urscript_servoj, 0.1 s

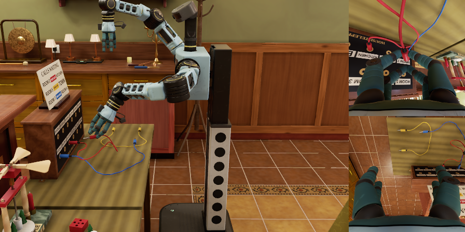R joints 144 7 -122 60 146 -102 -47, 471 -54 479, 0 0 -100, 0 100 0, 112, tips 19 -66 131, 19 66 131, -19 66 131, -19 -66 131. L joints 99 83 -112 127 46 -69 -11, 488 374 167, 56 25 -79, -41 91 0, 9, tips 19 9 130, 19 -16 131, -19 -5 130, -19 6 130. Torso joints 713. Base. Camera 165 1859 749, -2 -95 -32, -100 2 1
servoj([2.5092, 0.1157, -2.1236, 1.0398, 2.5407, -1.7791, -0.8169]) # right
rq_move(0) # right
set_thumb([0.019, -0.066, 0.131]) # right
set_index([0.019, 0.066, 0.131]) # right
set_middle([-0.019, 0.066, 0.131]) # right
set_ring([-0.019, -0.066, 0.131]) # right
servoj([1.7350, 1.4522, -1.9489, 2.2197, 0.7948, -1.2015, -0.1886]) # left
rq_move(235) # left
set_thumb([0.019, 0.009, 0.130]) # left
set_index([0.019, -0.016, 0.131]) # left
set_middle([-0.019, -0.005, 0.130]) # left
set_ring([-0.019, 0.006, 0.130]) # left
set_torso([0.713])
set_base([0.000, 0.000, 0.0000])

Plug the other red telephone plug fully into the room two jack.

servoj([1.7565, 1.4523, -1.9089, 2.1021, 0.9754, -0.9844, -0.6021]) # left
rq_move(255) # left
set_thumb([0.019, -0.005, 0.123]) # left
set_index([0.019, 0.008, 0.120]) # left
set_middle([-0.019, 0.015, 0.118]) # left
set_ring([-0.019, -0.014, 0.118]) # left
set_base([0.000, 0.000, -0.0002])
